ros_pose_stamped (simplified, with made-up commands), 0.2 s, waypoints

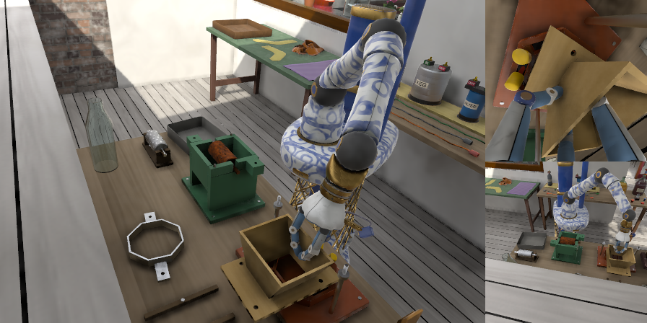R 584 252 88, 29 -11 -95, 89 -34 31, 0, tips 0 -13 145, 5 3 146, -5 3 146. Camera 1100 464 663, -66 -51 -55, -64 77 6
pose: {position: {x: 0.5845, y: 0.2520, z: 0.0880}, orientation: {x: 0.812, y: 0.561, z: 0.089, w: 0.132}}
gripper: {position: 0.0001}
thumb: {thumb_x: 0.0000, thumb_y: -0.0131, thumb_z: 0.1452}
index: {index_x: 0.0047, index_y: 0.0027, index_z: 0.1457}
middle: {middle_x: -0.0050, middle_y: 0.0027, middle_z: 0.1457}

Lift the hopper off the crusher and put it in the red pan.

pose: {position: {x: 0.5838, y: 0.2515, z: 0.0817}, orientation: {x: 0.813, y: 0.561, z: 0.089, w: 0.132}}
gripper: {position: 0.0008}
thumb: {thumb_x: 0.0000, thumb_y: -0.0061, thumb_z: 0.1412}
index: {index_x: -0.0043, index_y: -0.0023, index_z: 0.1398}
middle: {middle_x: 0.0040, middle_y: -0.0023, middle_z: 0.1397}
